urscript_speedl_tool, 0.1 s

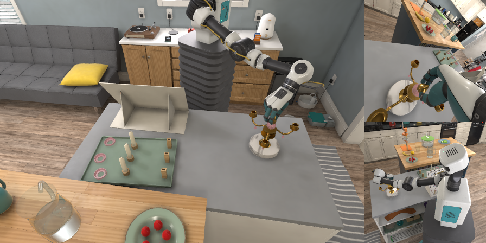R 378 614 670, -1 100 0, -85 -1 -53, 20, tips 14 29 124, 24 65 125, 6 63 125, -10 42 56, -22 42 51. Base. Camera 798, -2 68 74, 100 3 0

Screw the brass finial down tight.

speedl(in_tool([0.001, 0.001, 0.006, -0.01, -0.02, -1.02]), a=5)
rq_move(198)
set_thumb([-0.005, -0.032, 0.001])
set_index([0.000, 0.022, 0.001])
set_middle([0.000, 0.021, 0.002])
set_ring([0.000, 0.000, 0.000])
set_little([0.000, 0.000, 0.000])
set_base([0.000, 0.000, 0.00])
